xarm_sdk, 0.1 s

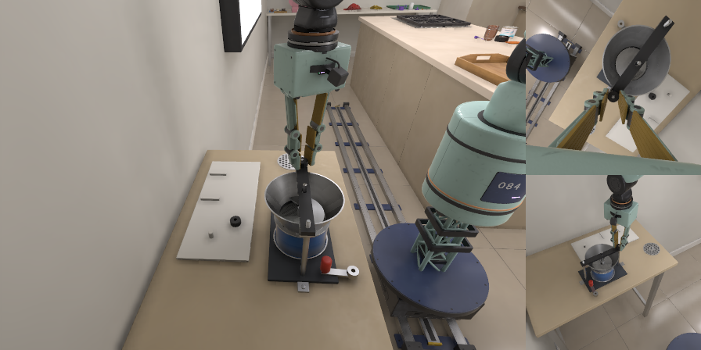R 281 -661 184, 0 -1 -100, 46 -89 0, 26. Camera 810 -715 527, -80 -6 -60, -6 100 -2
arm.set_servo_cartesian([281.3, -660.6, 184.0, 179.8, 0.3, 27.5])
arm.set_gripper_position(127)

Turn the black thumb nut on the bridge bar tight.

arm.set_servo_cartesian([281.4, -660.5, 184.0, 179.4, -0.1, 7.5])
arm.set_gripper_position(66)
